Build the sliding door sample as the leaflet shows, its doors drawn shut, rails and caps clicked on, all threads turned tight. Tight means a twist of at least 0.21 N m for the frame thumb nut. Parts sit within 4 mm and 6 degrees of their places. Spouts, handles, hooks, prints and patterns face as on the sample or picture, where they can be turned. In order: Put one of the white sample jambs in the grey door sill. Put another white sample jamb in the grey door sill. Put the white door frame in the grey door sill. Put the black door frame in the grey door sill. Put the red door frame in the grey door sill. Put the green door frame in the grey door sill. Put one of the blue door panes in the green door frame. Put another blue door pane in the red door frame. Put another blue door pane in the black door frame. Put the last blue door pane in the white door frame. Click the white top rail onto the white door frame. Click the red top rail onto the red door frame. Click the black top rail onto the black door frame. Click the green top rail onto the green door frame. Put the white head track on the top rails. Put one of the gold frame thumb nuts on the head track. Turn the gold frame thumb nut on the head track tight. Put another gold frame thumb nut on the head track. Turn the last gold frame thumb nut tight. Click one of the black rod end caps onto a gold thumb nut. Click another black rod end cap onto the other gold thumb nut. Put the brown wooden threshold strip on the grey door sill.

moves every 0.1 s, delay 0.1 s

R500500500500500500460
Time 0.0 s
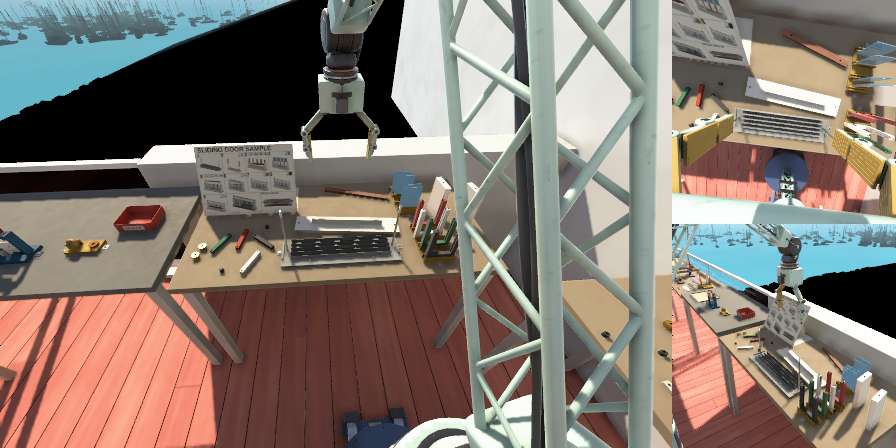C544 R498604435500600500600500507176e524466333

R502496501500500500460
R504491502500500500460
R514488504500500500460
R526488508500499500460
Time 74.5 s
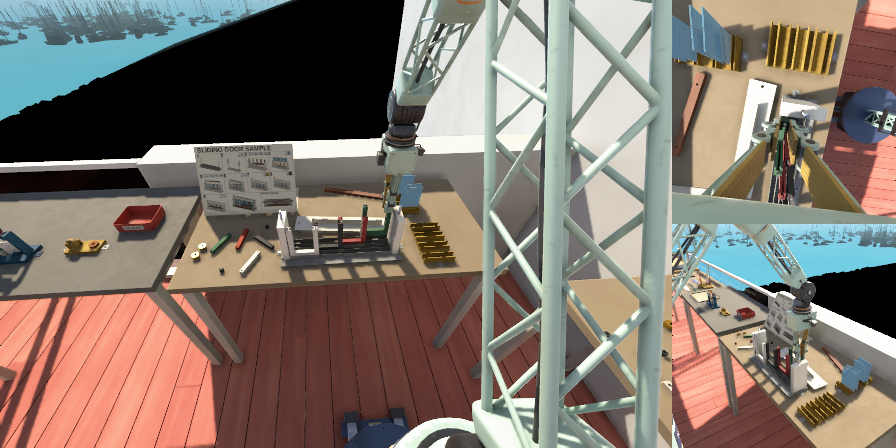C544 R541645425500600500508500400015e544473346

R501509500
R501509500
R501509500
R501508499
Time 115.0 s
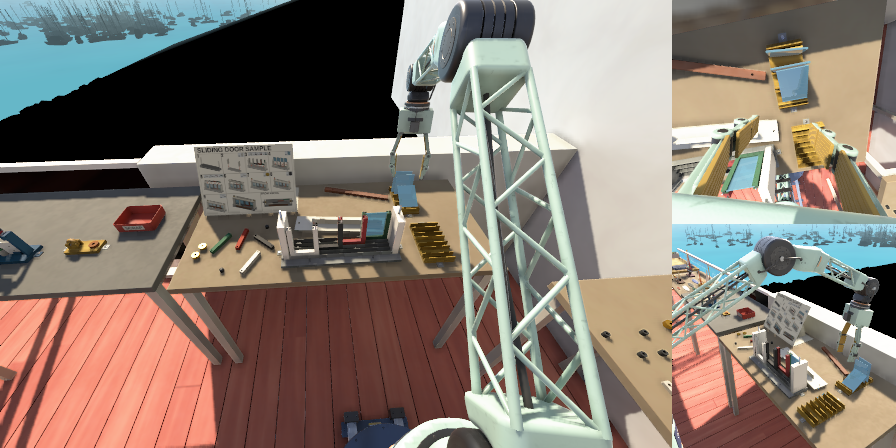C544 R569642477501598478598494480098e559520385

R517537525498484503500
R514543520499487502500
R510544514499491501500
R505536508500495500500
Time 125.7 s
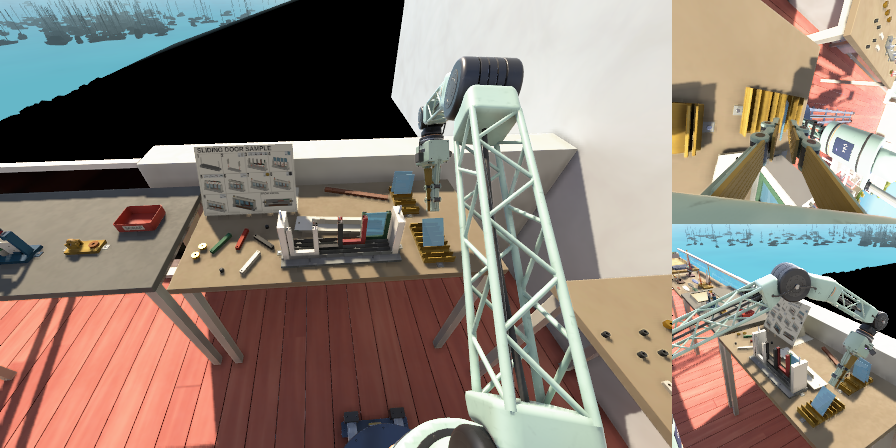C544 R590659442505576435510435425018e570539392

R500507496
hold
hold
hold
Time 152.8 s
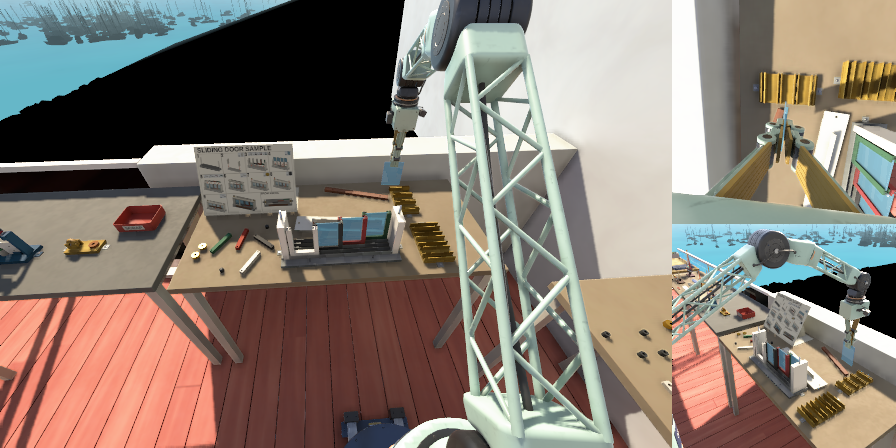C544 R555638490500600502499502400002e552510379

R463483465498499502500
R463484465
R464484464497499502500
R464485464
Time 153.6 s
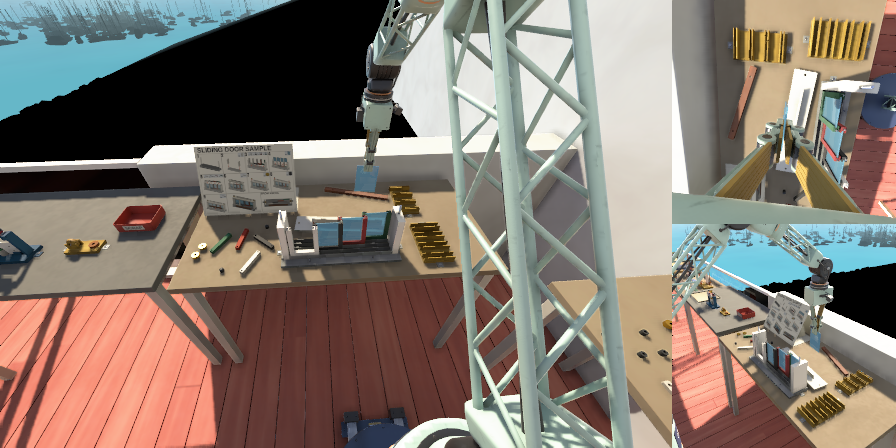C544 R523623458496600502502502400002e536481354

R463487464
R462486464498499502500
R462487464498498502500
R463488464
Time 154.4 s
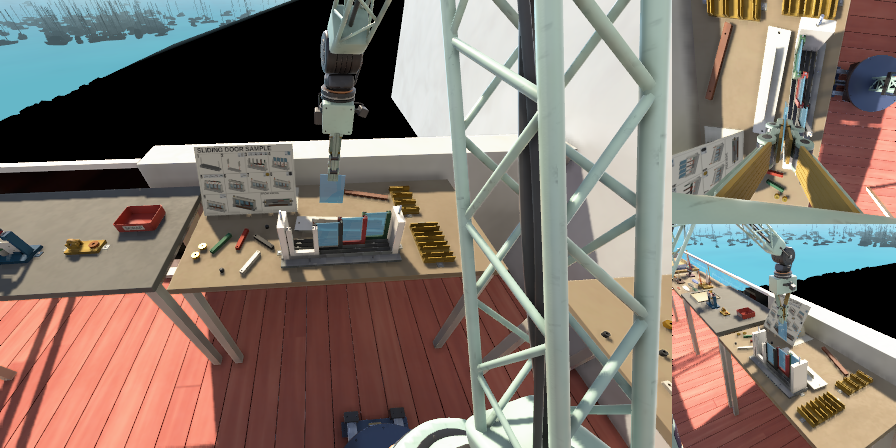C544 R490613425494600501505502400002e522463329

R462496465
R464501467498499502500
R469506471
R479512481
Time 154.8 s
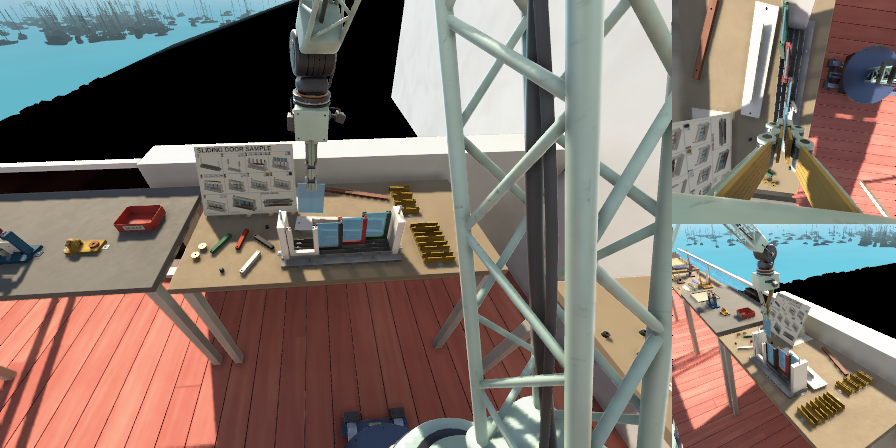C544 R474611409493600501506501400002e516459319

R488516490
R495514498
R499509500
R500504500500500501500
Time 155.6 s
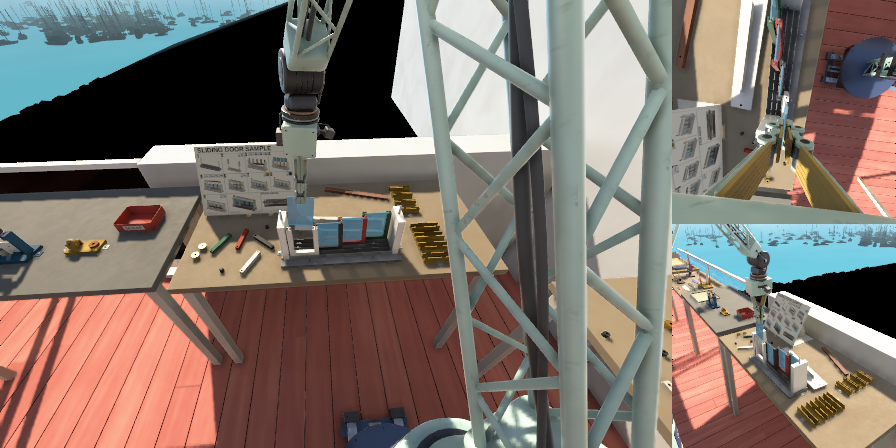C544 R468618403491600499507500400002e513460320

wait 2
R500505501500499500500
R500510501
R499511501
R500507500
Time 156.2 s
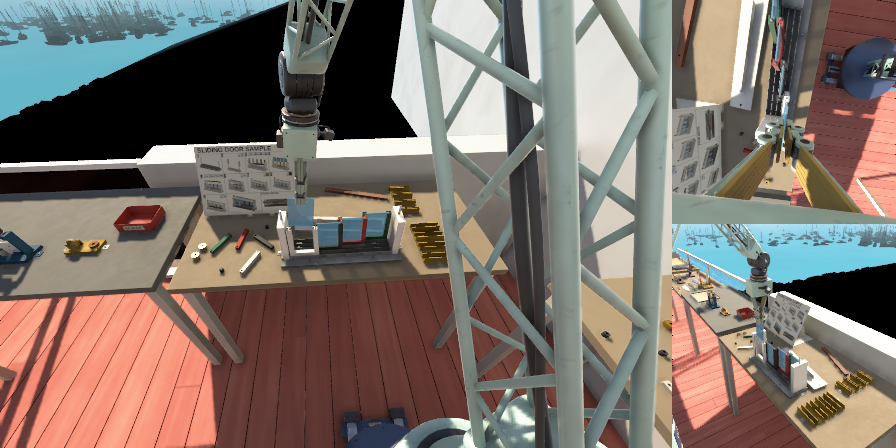C544 R468620404491600499508500400002e512461321

R502504500
R503503500
R501505500500500499500
R498509500500500498500
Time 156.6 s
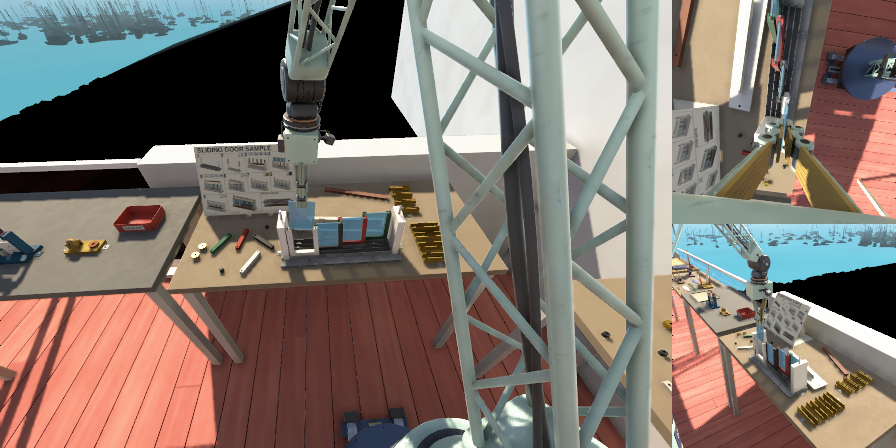C544 R468623404491600499508500400002e512461322

R494515500500500495500
R492521500501500493500
R492532500501500494500
R496541499501500496500
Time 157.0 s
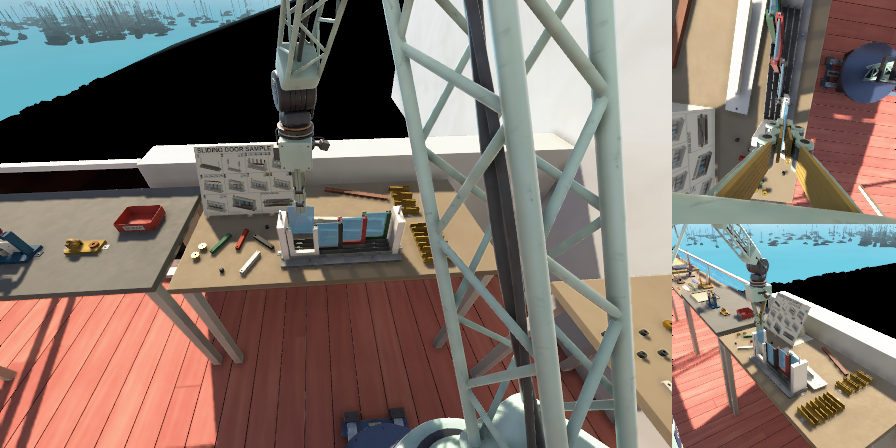C544 R466629404497600499508499400002e507465326

R499544499
R499540500
R500529500
R500518500
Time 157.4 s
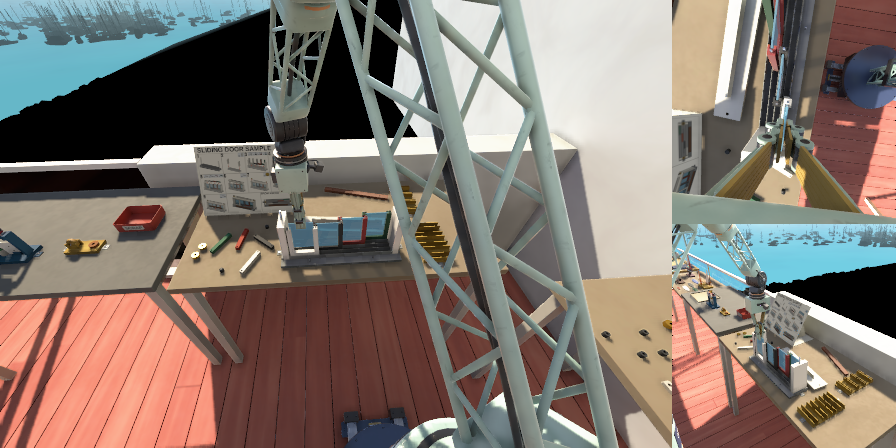C544 R465647404501600499507499400002e499474335

R501506499
hold
R500501500
hold
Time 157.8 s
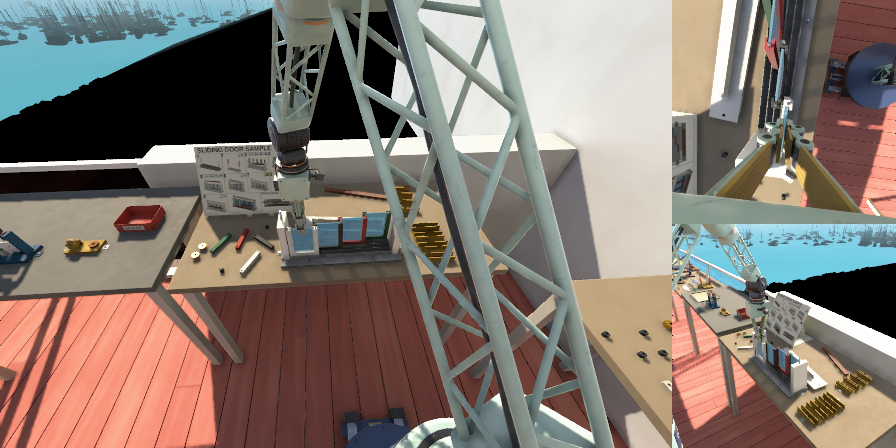C544 R465652403500600500508500400002e499476337

R500501500500500500510
hold
hold
hold
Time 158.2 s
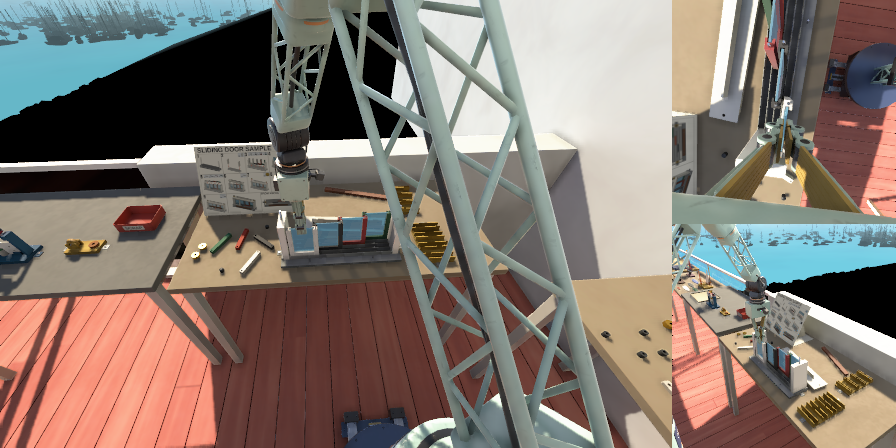C544 R465652403500600500508500400003e499476337

hold
hold
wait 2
R500493500
R500484500500500500516
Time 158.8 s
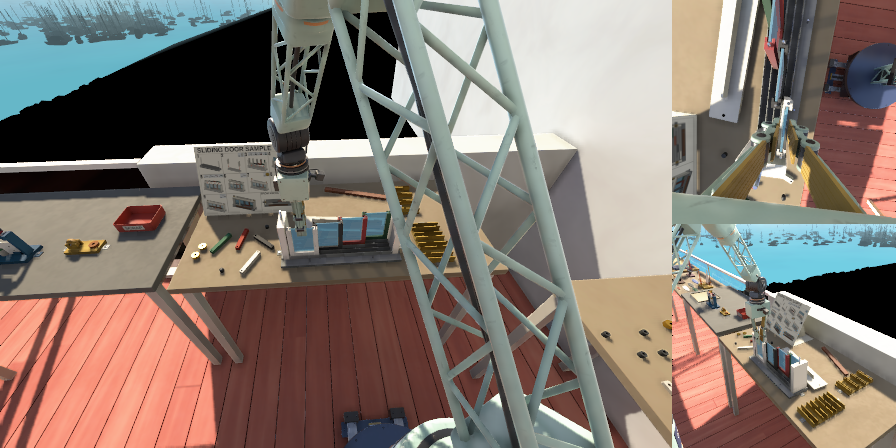C544 R465652403500600500508500400016e499476337

R499471500500499500500
R495461500499497500500
R487457498499492500500
R479460497500487500500
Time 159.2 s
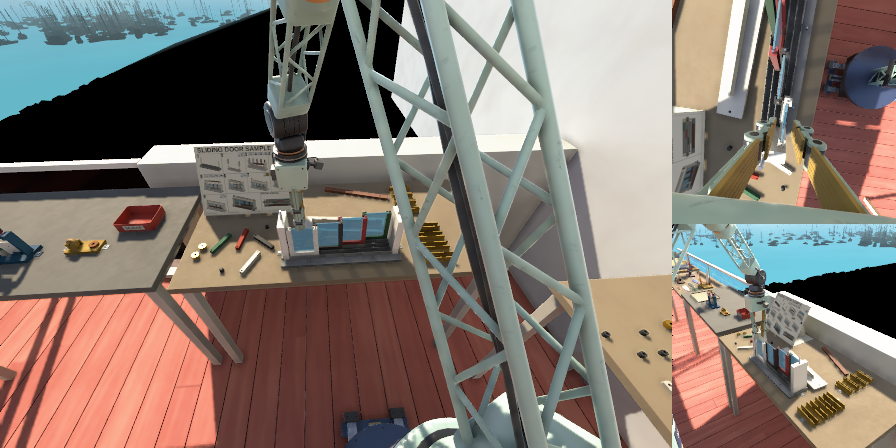C544 R464640403500600500510500400032e501470331

R473472496500484500500
R470485496499482500500
R468496496499481500500
R468502496499481500500
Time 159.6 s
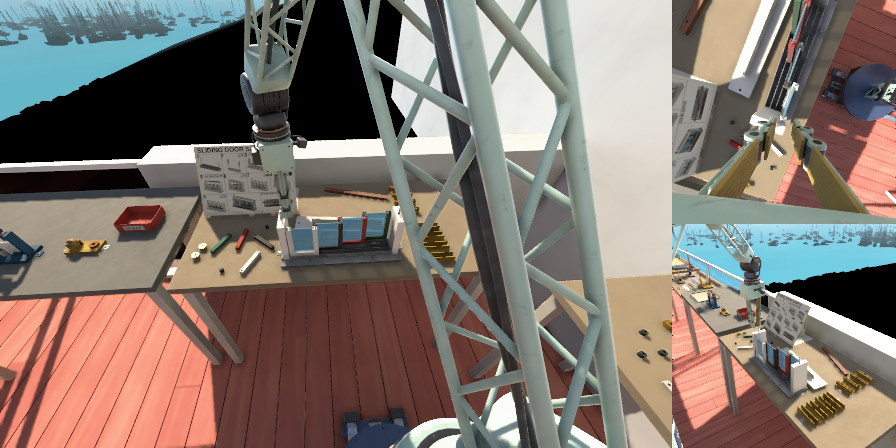C544 R453627402500600500532500405032e499466324

R468505496500481500500
R468508496500481501500
R469512495500481501500
R469515496500482501500
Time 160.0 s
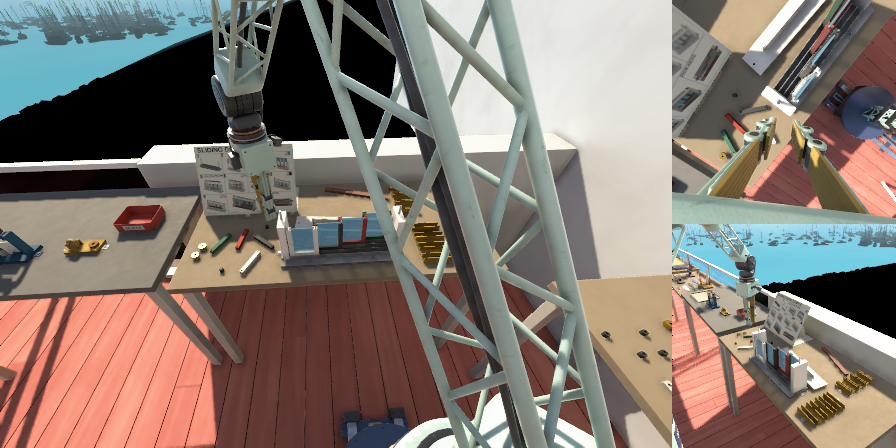C544 R439629400501600500559499419032e491470324

R469521496500482501500
R470527496500481501500
R470536497500482502500
R473543496500484502500
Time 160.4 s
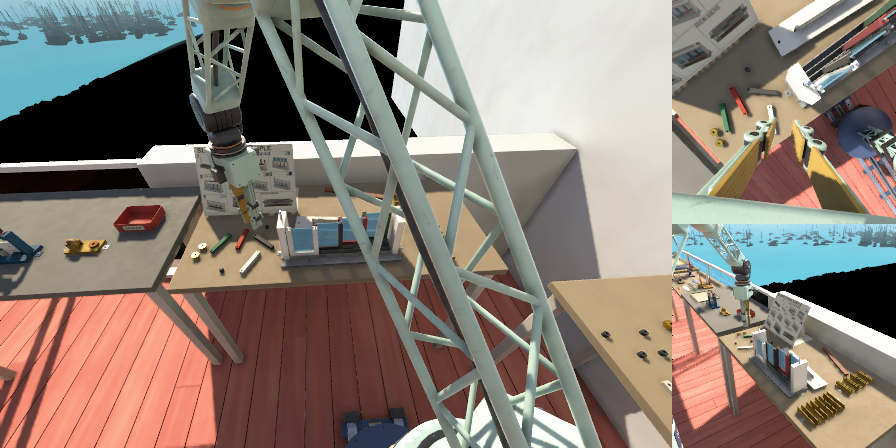C544 R426638398502600500579498439032e480477327

R479549497501487501500
R484552498501490501500
R489552499501494502500
R494549499501497502500
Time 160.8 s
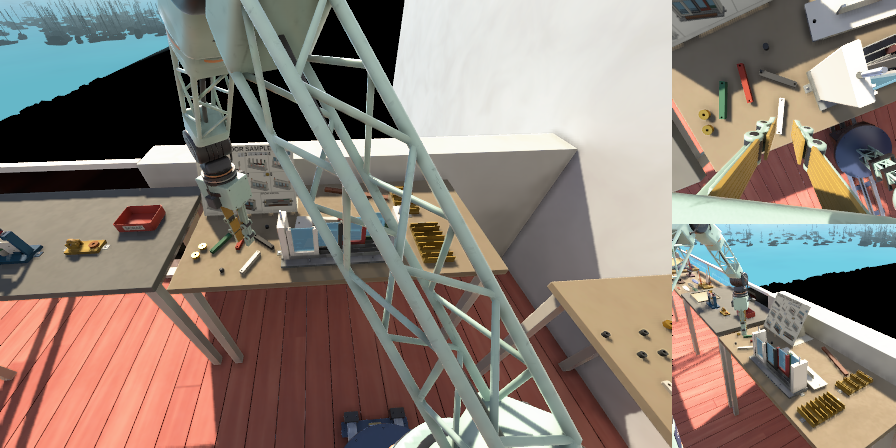C544 R416659397502600499590498457032e468490334

R498540499
R499530500
R501517500
R501508500
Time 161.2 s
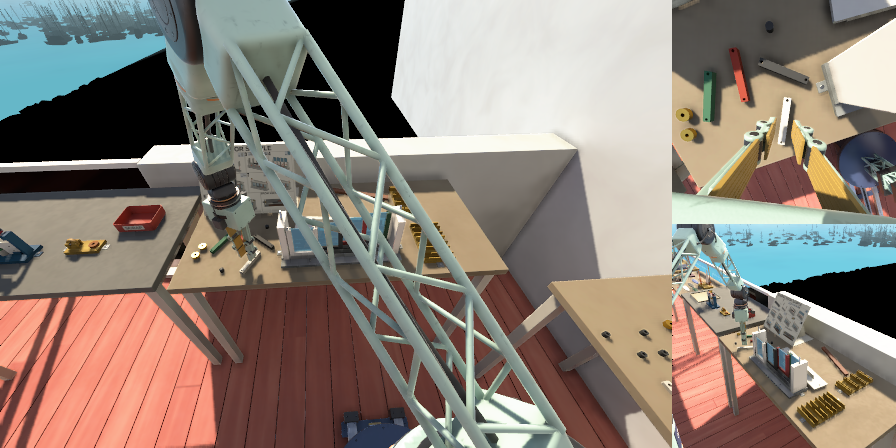C544 R414677396501600500592499460032e462501340

R501503500500499501500
R500502500
hold
hold
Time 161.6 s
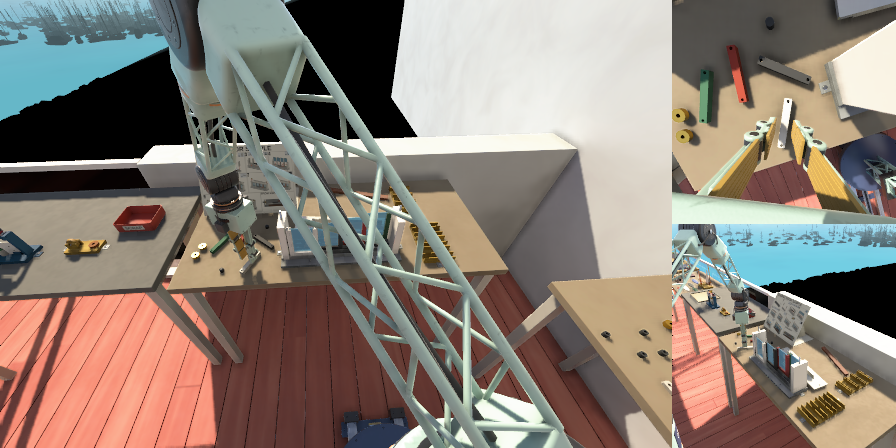C544 R414679396500600500592500461032e461502341

hold
R500504500500501500500
R501509500
R501513500
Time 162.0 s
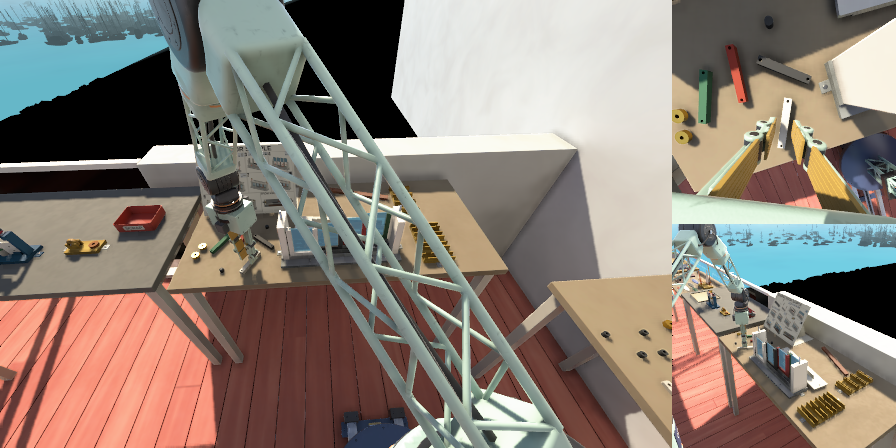C544 R414681396500600500592500460032e461502341

R500513500
R500511500
R500509500
R500505500
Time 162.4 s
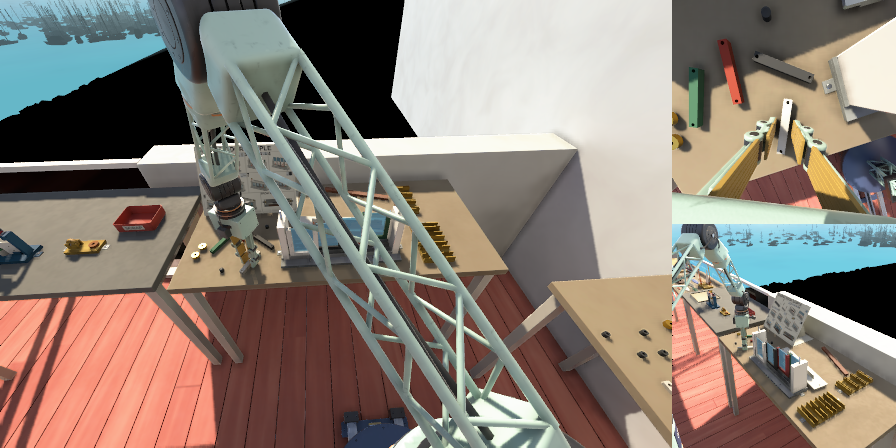C544 R414686396500600500592500460032e460506343

hold
hold
R500500500500500500468
hold
hold
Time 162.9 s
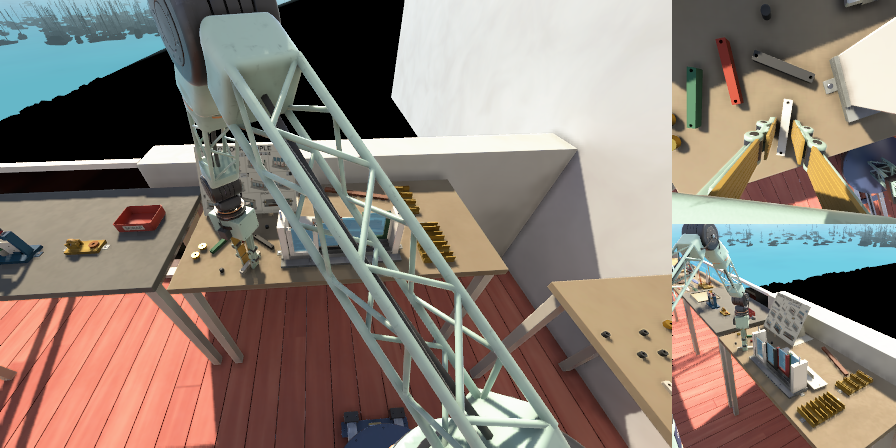C544 R414687396500600500592500460032e459507344

hold
hold
hold
hold
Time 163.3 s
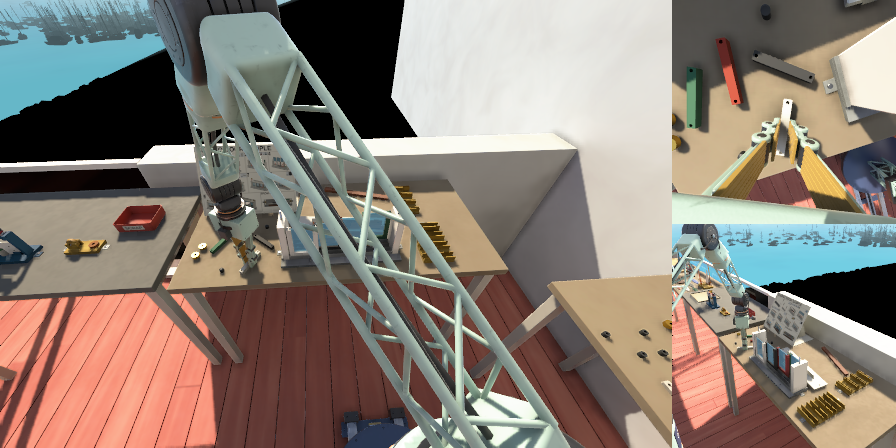C544 R414687396500600500592500460014e459507344

hold
R500493500
R500485500
R501473500
R501465501500501500500
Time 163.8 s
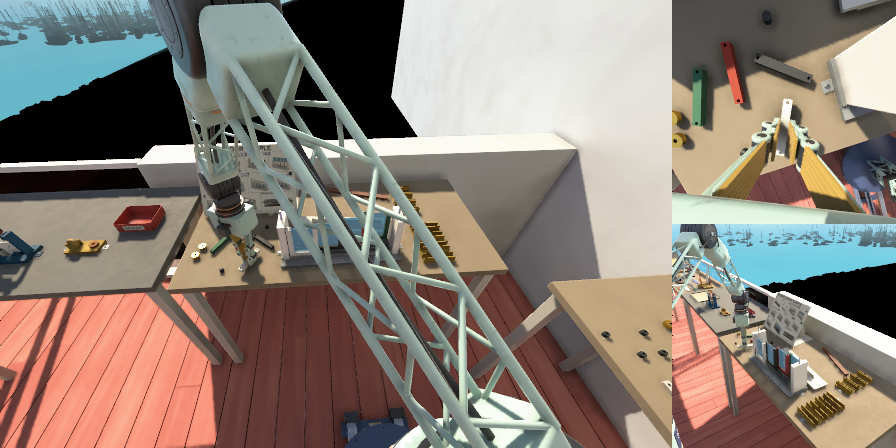C544 R414682396500600500592500460014e460504343

R502455500
R503450501499502499500
R506448501499504499500
R508449501499505499500
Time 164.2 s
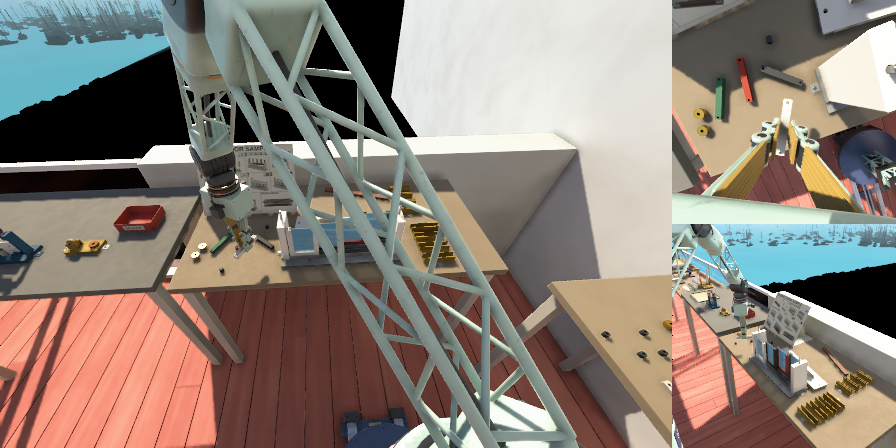C544 R415662397500600501590501457014e467492336

R511450501499507499500
R515451502499509499500
R520454503499512499500
R524459503499515499500
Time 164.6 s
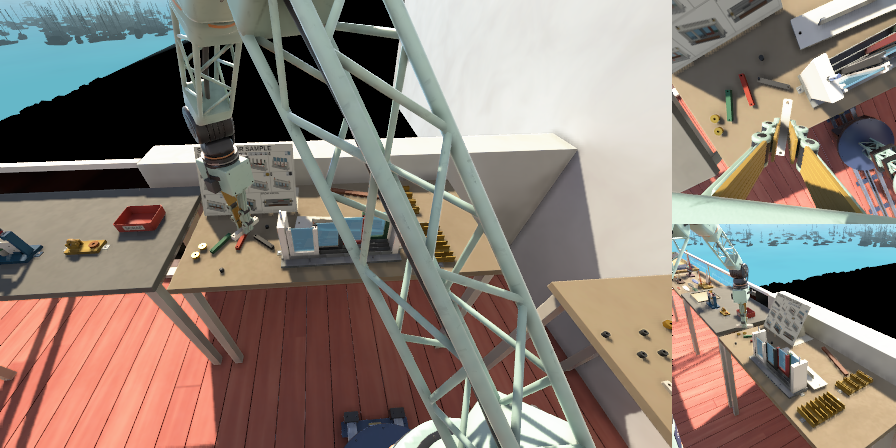C544 R421640397500600501585501447014e477480328

R528468504499516499500
R529478504499517499500
R529487504499518499500
R529493504500518499500
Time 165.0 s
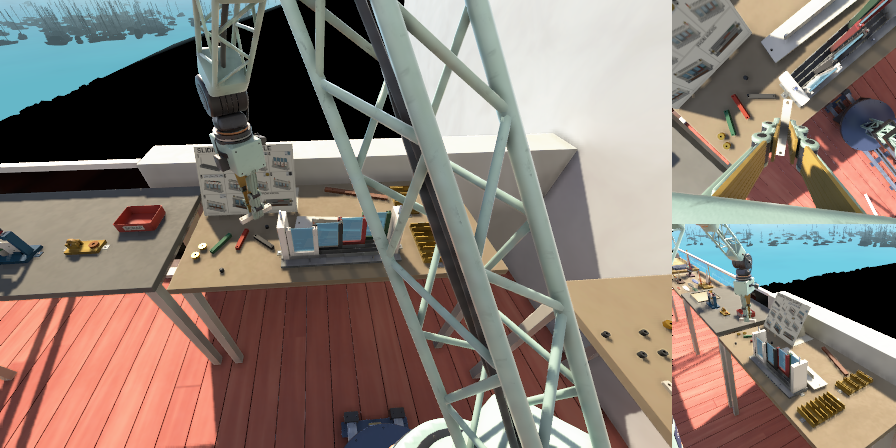C544 R433627399499600500568501427014e487471323

R530498504500518499500
R529501504500518499500
R529503504500517499500
R529503504500517499500
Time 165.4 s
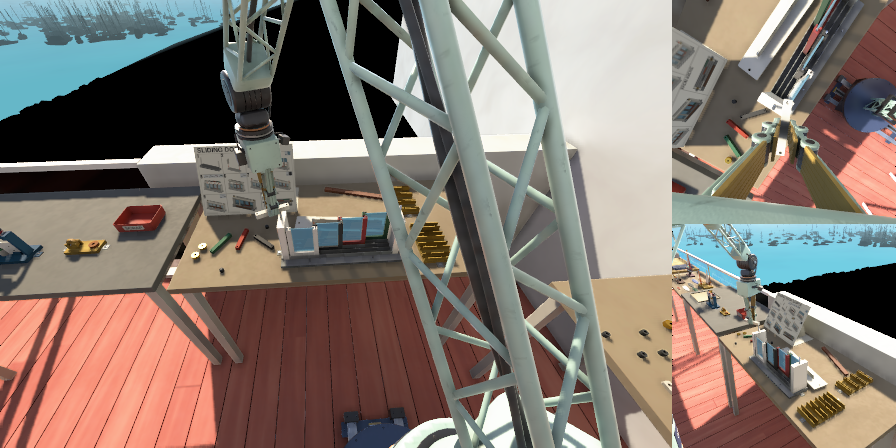C544 R446626401499600500545500411014e495467323

R529506503500518499500
R529510503500518499500
R528517504500516499500
R525523504500514499500
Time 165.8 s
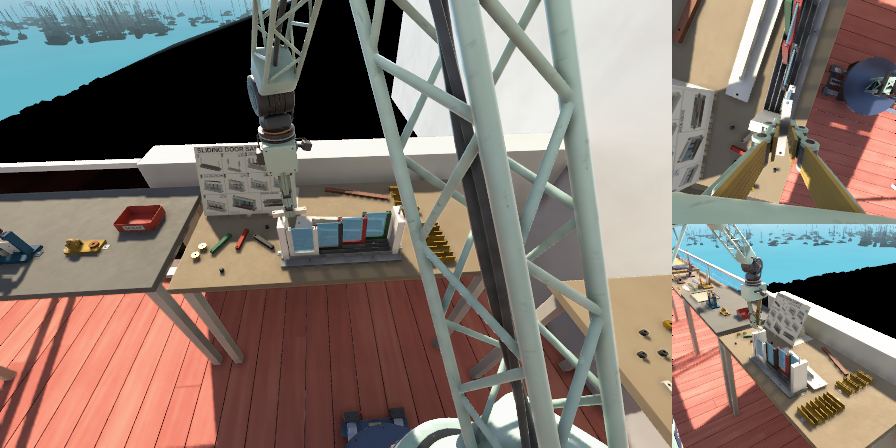C544 R459630402499600500519500402014e501466325

R516524503500510499500
R507521500
R501514500501501499500
R500508500
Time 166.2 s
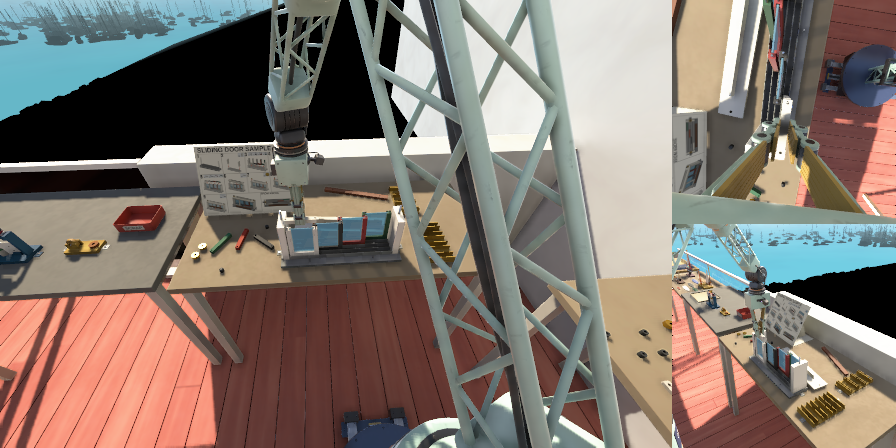C544 R465640403500600499507499400014e502469331

R500503499
hold
hold
R500499500
hold
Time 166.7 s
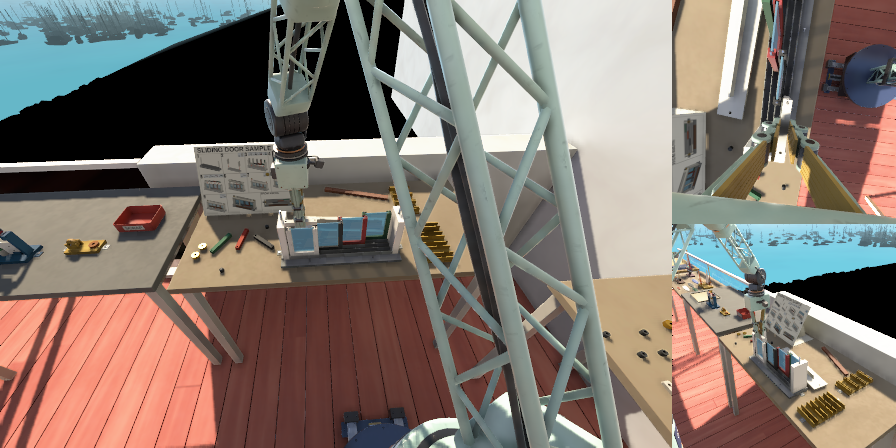C544 R465641403500600500507500400014e502470331

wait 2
R500504500
R499507501
R499509501
R499508500
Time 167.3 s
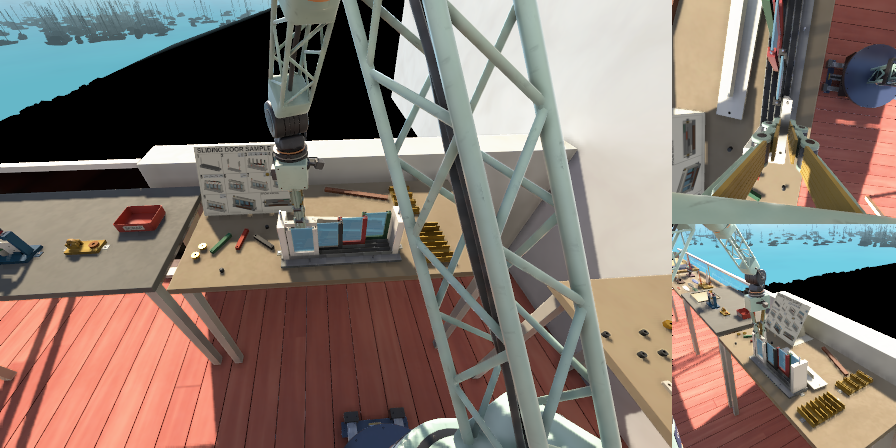C544 R465643403500600500507500400014e501471332

R500508500
R500508500
R500509500
R500510499
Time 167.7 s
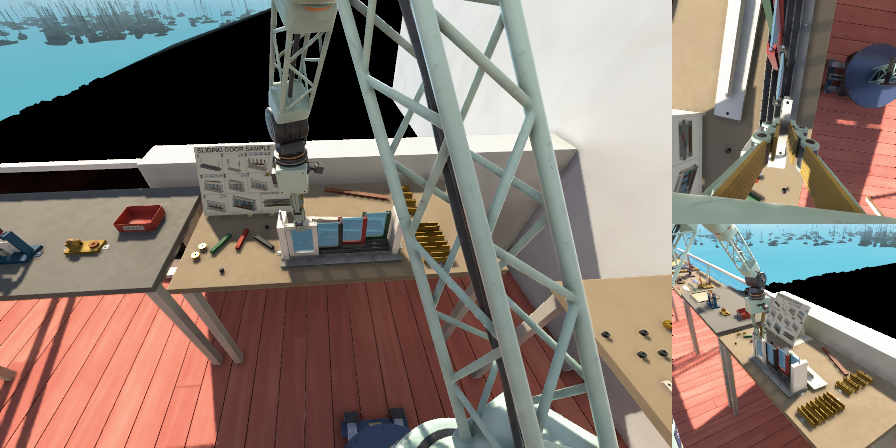C544 R465646403500600500507500400014e500473334

R500513500
R500516500
hold
hold
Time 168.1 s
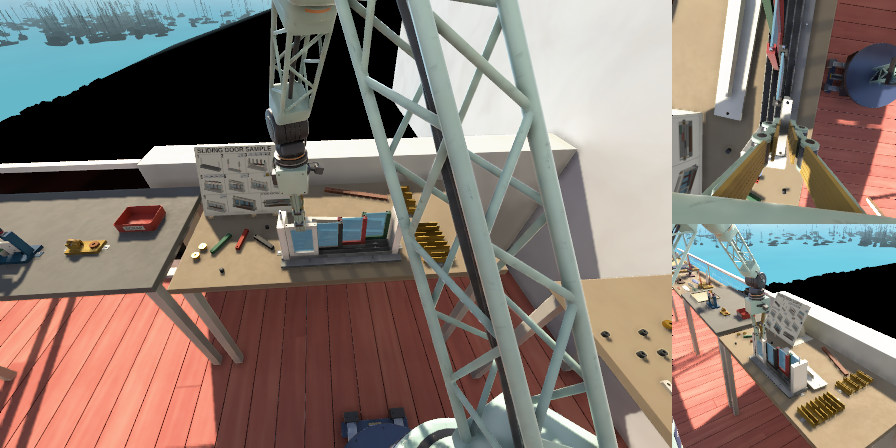C544 R465646404500600500507500400015e500473335

R500511499
R500506499
R500501500
R500497500
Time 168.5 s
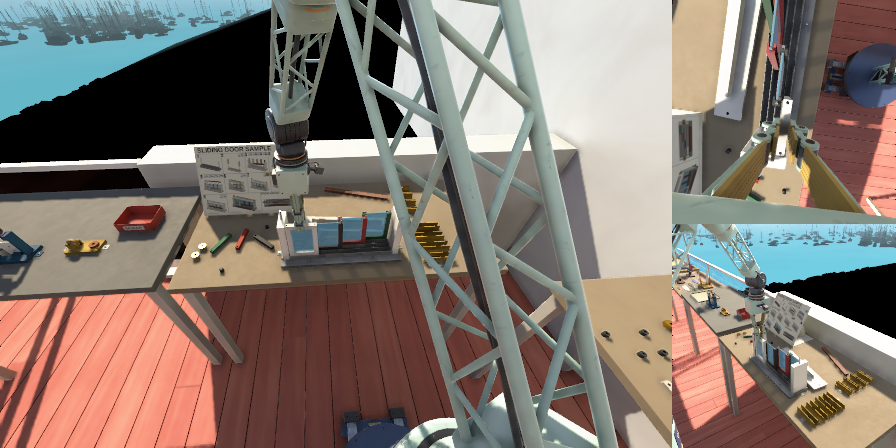C544 R465646403500600501507501400014e500473334

R500496500
hold
hold
hold
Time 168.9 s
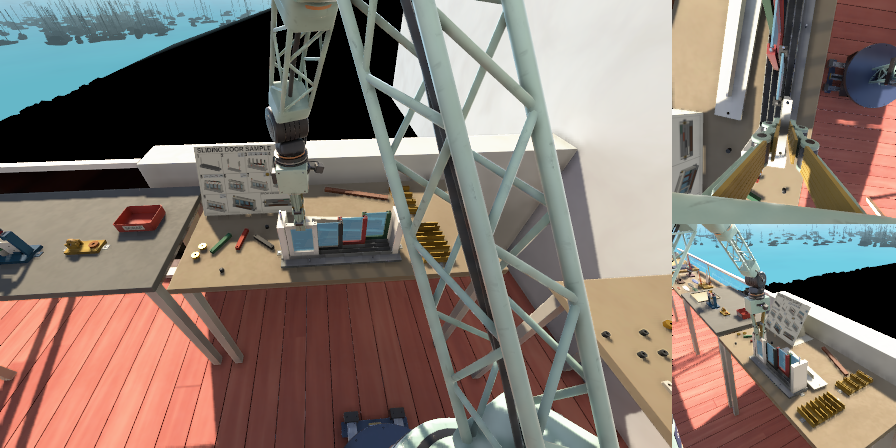C544 R465645403500600500507500400014e500472334

hold
R501500500
hold
R501501500
R500502500500500500513
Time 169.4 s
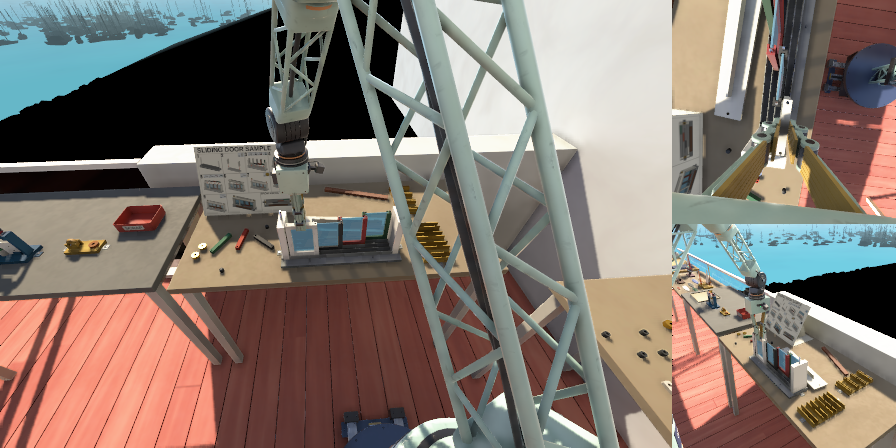C544 R465646403500600500507500400014e500472334

hold
hold
hold
hold
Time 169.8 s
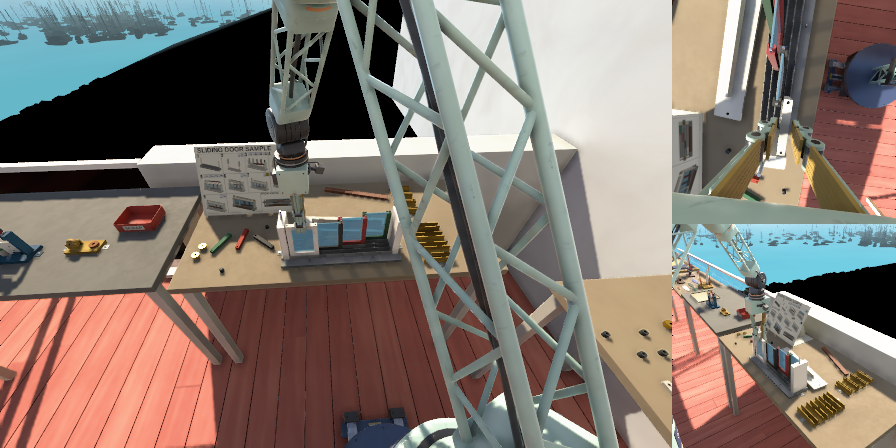C544 R465646403500600500507500400028e500473334

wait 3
R500493500
R500485500500499500504
R499473500
R496465501499498500500
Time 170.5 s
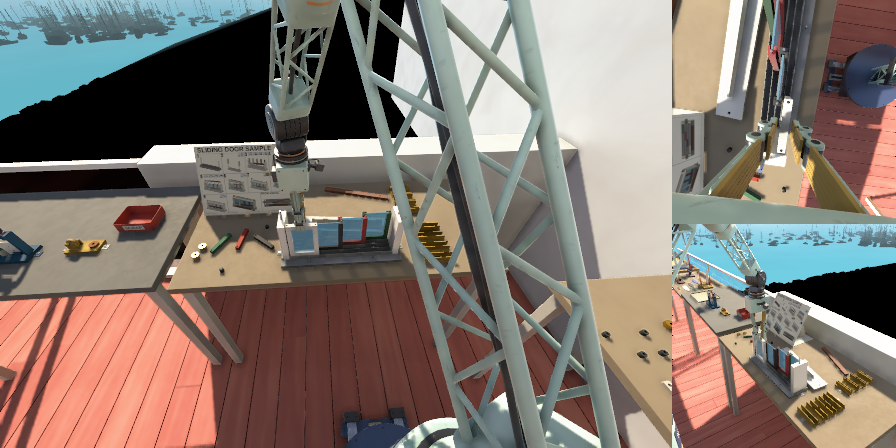C544 R465643403500600500508500400028e501471332

R490459503499494500500
R482460506500489500500
R475471508500486499500
R471485510499483499500
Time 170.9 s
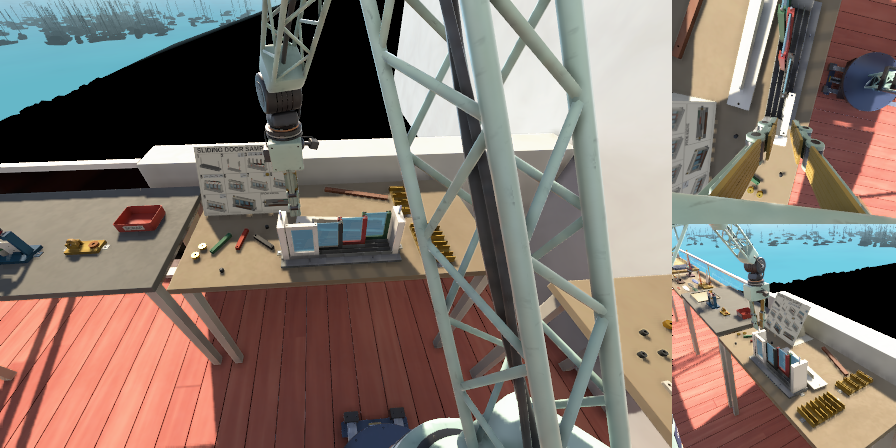C544 R461626405500600501517501401028e503465325

R469498512499482500500
R469504512500482500500
R470509511500482501500
R469513510500482501500
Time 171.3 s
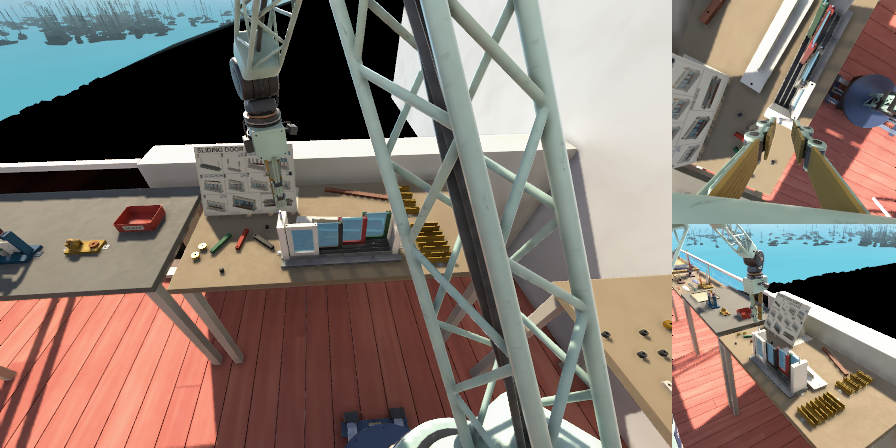C544 R448622409501600500542499409032e496469327

R470515511501482501500
R469517511501482501500
R470519511501482501500
R470520511501482501500
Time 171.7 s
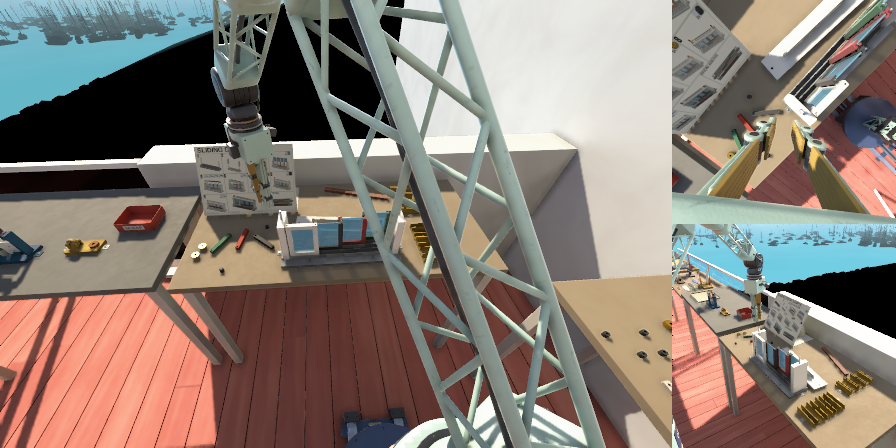C544 R434629414501600499566498425032e487478333

R470521510501482502500
R470523510501483502500
R470526511501483501500
R470528511501482501500
